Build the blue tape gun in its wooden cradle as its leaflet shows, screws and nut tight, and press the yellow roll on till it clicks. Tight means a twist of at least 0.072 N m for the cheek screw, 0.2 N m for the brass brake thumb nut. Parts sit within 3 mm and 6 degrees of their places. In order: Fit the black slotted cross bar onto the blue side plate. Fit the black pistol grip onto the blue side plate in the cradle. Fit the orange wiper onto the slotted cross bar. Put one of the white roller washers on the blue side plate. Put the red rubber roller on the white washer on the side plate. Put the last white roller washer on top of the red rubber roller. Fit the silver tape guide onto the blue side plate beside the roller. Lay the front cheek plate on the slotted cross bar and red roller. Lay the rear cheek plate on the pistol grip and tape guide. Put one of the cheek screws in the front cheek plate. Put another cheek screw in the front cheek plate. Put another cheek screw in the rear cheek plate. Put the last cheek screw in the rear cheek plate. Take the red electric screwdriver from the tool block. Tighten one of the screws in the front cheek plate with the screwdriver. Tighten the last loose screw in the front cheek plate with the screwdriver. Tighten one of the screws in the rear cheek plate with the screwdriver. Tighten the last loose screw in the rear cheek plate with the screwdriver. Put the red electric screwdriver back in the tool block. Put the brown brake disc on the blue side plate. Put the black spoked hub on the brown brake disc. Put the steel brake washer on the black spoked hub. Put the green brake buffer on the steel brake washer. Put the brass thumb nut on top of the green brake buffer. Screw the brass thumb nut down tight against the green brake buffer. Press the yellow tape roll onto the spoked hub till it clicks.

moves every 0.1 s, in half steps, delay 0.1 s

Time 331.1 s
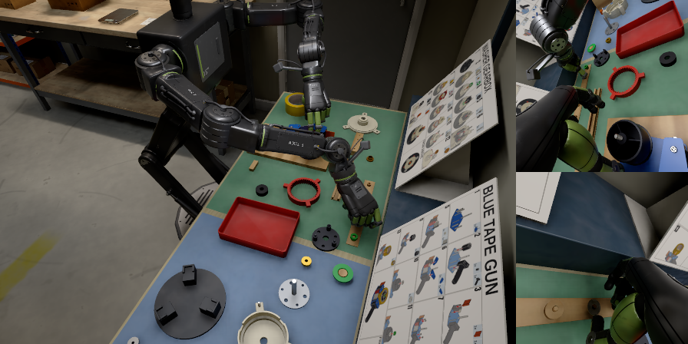C544 R559694395500600500560500420025t516519607i516574608m506543574r490540566l479539559e469625419 L533668471501600498489502599084t514502624i524404625m506404626r490460566l478461560e539618571

hold
R496510504
R493522507
R494526505
R496518504
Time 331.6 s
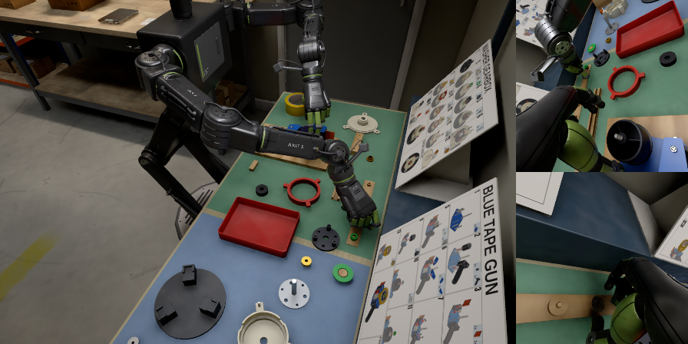C544 R558697396500600500560500420025t516519607i516574608m506543574r490540566l479539559e469626419 L533669471501600498489502599084t514502624i524404625m506404626r490460566l478461560e539618571

R497508503
hold
hold
Rt501504500i501495500
hold
Ri501495500
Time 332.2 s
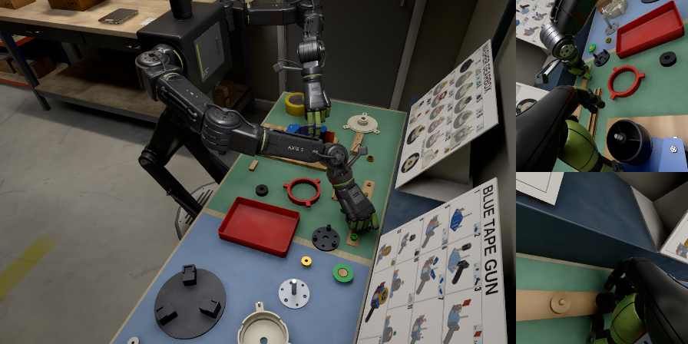C544 R558700396500600500560500420024t516520607i517573608m506543574r490540566l479539559e469628419 L533668471501600498489502599084t514502624i524404625m506404626r490460566l478461560e539618571

Rt500502500i500495500
Rt500503500i500495500
Rt500503500i500495500
Rt501503500i501495500
Rt500503500i500497500
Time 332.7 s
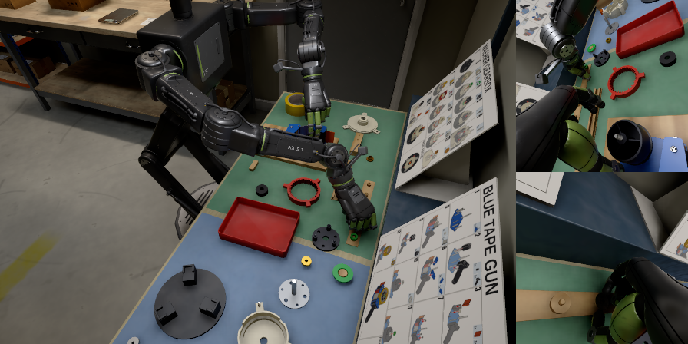C544 R558700396500600500560500420014t517526607i517565608m506543574r490540566l479539559e469628419 L533668471501600498489502599084t514502624i524404625m506404626r490460566l478461560e539618571

Rt500503500i500501500
Rt500504500
Rt500504500
Rt500504500
Rt500504500
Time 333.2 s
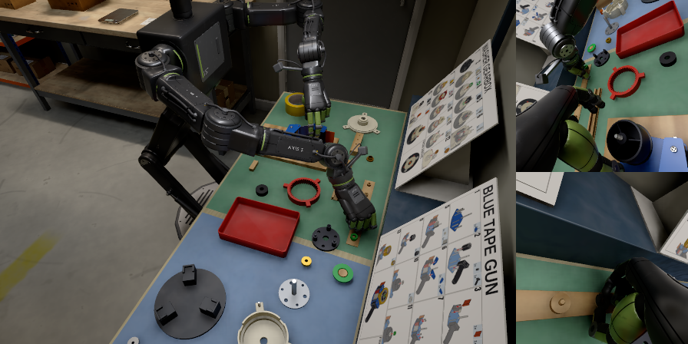C544 R558699396500600500560500420008t517532607i518564608m506543574r490540566l479539559e469628419 L533668471501600498489502599084t514502624i524404625m506404626r490460566l478461560e539618571

hold
Rt500500499
Ri500497499m500500499r500500499l500500499
Rm500500497r500500497l500500498
R498486504t501501499i501497499l501500497
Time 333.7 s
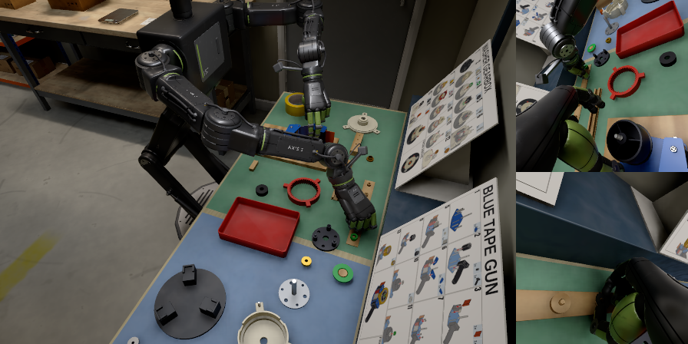C544 R558699396500600500560500420005t517534606i518564608m506543574r490540566l478539559e469628419 L533668471501600498489502599084t514502624i524404625m506404626r490460566l478461560e539618571

R498474504t500503500i500496500m500500501r500500501l501500501
R499464501i500496501l500500502
R499460501i500496501
R497470503t500502500i500495500l500500501
Ri501495500
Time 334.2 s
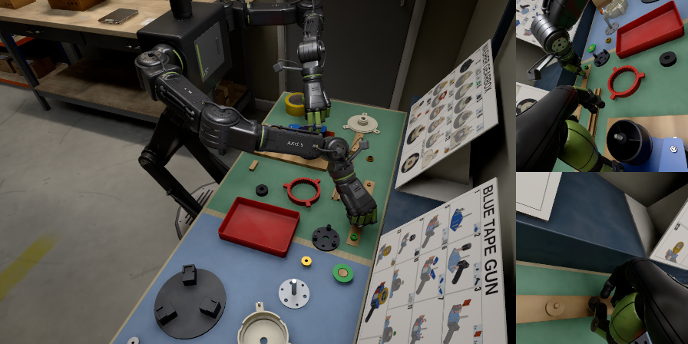C544 R558693396500600500560500420000t517536606i518558608m507543574r490540566l479539559e468625418 L533668471501600498489502599084t514502624i524404625m506404626r490460566l478461560e539618571

Rt500502500i501495500
R500498503t500502500i500496499
Rt500503500
Rt500499500i499503500
R497496503t500486500i498517500
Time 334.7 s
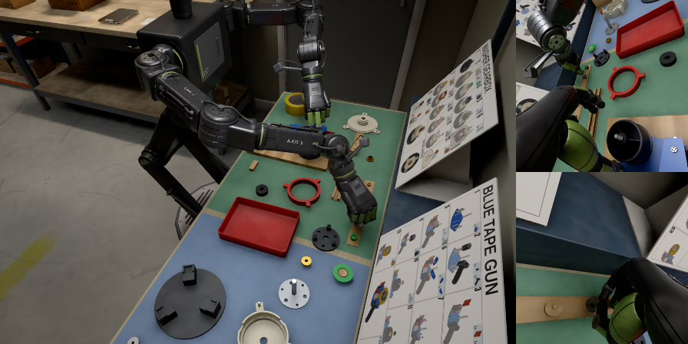C544 R558692396500600500560500420000t517539606i519552608m507543574r490540566l479539560e468624418 L533669471501600498489502599084t514502624i524404625m506404626r490460566l478461560e539618571

Rt499481501i497522500
Rt499485500
Rt499492500
hold
hold
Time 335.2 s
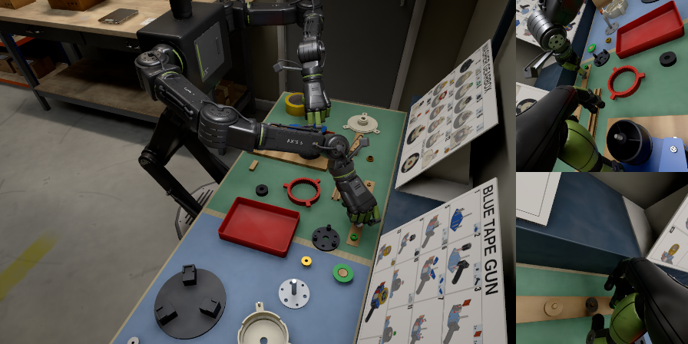C544 R558692396500600500560500420024t516520607i516574608m507543574r490540566l479539560e467624418 L533668471501600498489502599084t514502624i524404625m506404626r490460566l478461560e539618571

hold
hold
hold
R497496503
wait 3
R500514503
R501532501
R500534503
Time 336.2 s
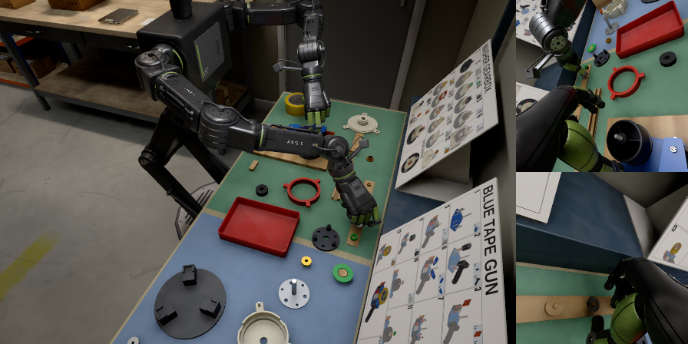C544 R558694396500600500560500420025t516519607i516575608m507543574r490540566l479539560e468625418 L533668471501600498489502599084t514502624i524404625m506404626r490460566l478461560e539618571

R499524501
R497512503
hold
hold
Rt501504500i501495500
hold
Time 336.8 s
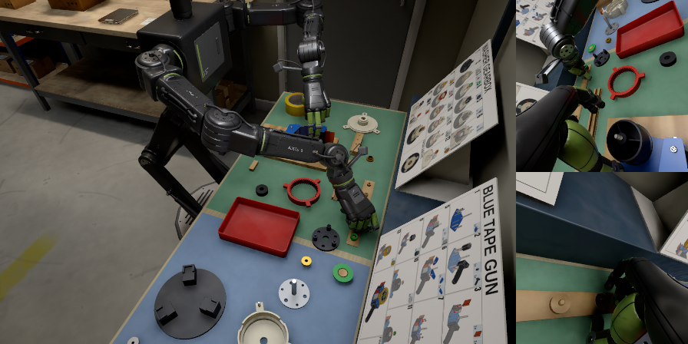C544 R558699396500600500560500420025t516519607i516575608m507543574r490540566l479539560e469629419 L533668471501600498489502599084t514502624i524404625m506404626r490460566l478461560e539618571

Ri501495500
Ri500495500
Rt500502500i500495500
Rt500503500i500495500
Rt500504500i500495500
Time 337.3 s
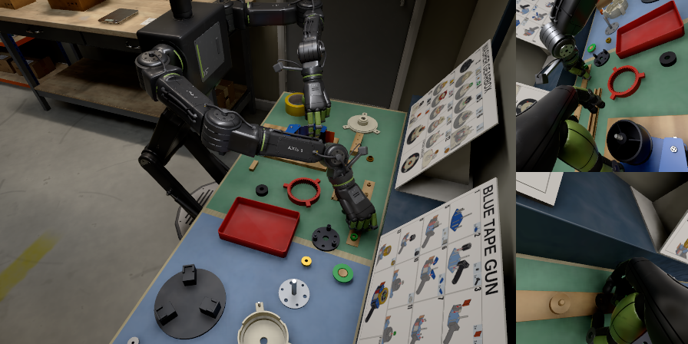C544 R558699396500600500560500420017t517524607i517567608m507543574r490540566l479539560e469629419 L533668471501600498489502599084t514502624i524404625m506404626r490460566l478461560e539618571

Rt501504500i501495500
Rt501504500i501495500
Rt500503500i500495500
Rt500503500i501495500
Rt500504500i500500499
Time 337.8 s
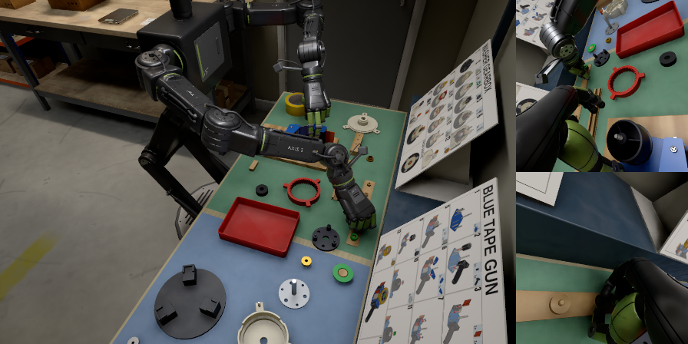C544 R558699395500600500560500420006t518530607i518559608m507543574r490540566l479539560e469629419 L533668471501600498489502599084t514502624i524404625m506404626r490460566l478461560e539618571

Rt500504500i500501500
Rt500504500
Rt500504499
hold
Rt500503500
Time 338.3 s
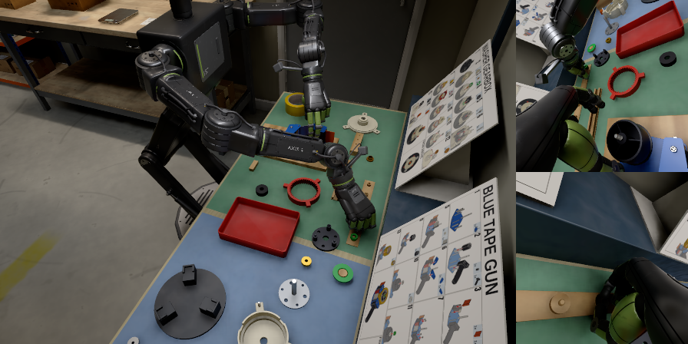C544 R558699396500600500560500420001t518535607i518559608m507543574r490540566l479539560e469629419 L533668471501600498489502599084t514502624i524404625m506404626r490460566l478461560e539618571

hold
Rt500502500
Rt500502500
Rt500503500
Rt500504500
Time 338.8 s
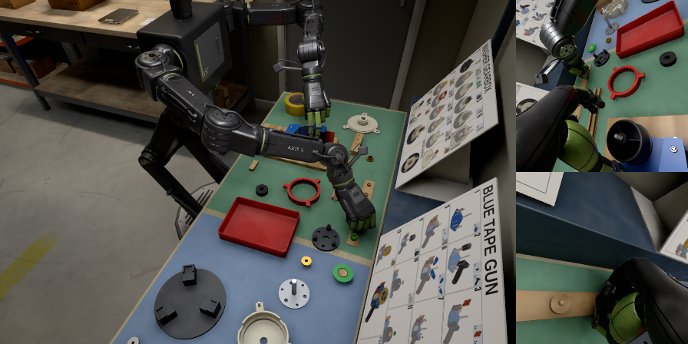C544 R558699396500600500560500420000t518539607i518559608m507543574r490540566l479539560e469629419 L533668471501600498489502599084t514502624i524404625m506404626r490460566l478461560e539618571

Rt500499500i500499500
Rt500501498i500497498m500500499r500500499l500500499
Rt501503497i501495498m500500497r500500497l501500497
R500488503m500500497
R498474504m500500497r500500497l501500497
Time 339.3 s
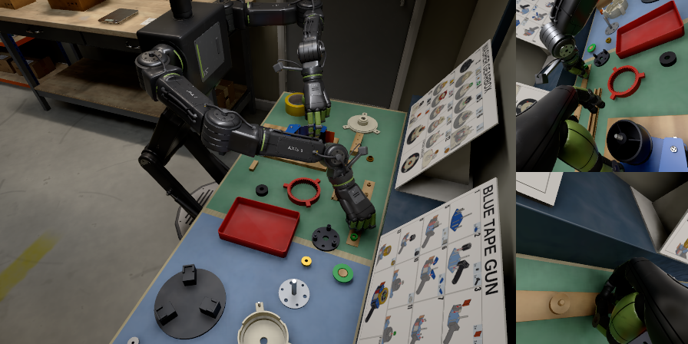C544 R558699395500600500560500420000t518540606i518558608m507543573r490540565l479539558e469629419 L533669471501600498489502599084t514502624i524404625m506404626r490460566l478461560e539618571

R498462504m500500497r500500497
R497460503t500501500m500500497r500500497l500500498
R499472501t499501502i500497501m500500505r500500504l500500504
hold
Rt500499501i500498501
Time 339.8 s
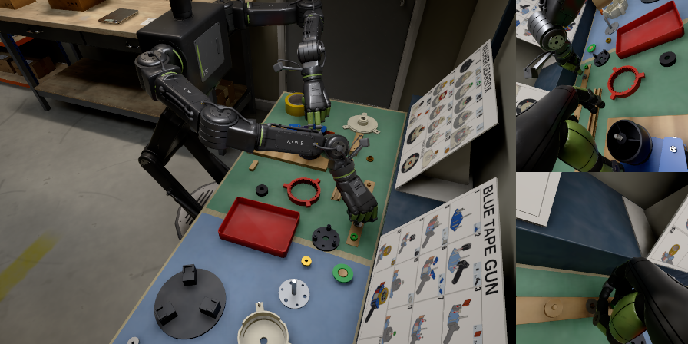C544 R558692396500600500560500420000t518542605i519555607m507543570r491540562l479539556e468625418 L533668471501600498489502599084t514502624i524404625m506404626r490460566l478461560e539618571

Rt500502498i500497498m500501500r499501500l500501500
Rt501505497i501496497m500500497r500500497l500500498
Rt500503498i500497498r500500497l500500497
R497496503t500503499m500500497r500500497
Rm500500497l500501498
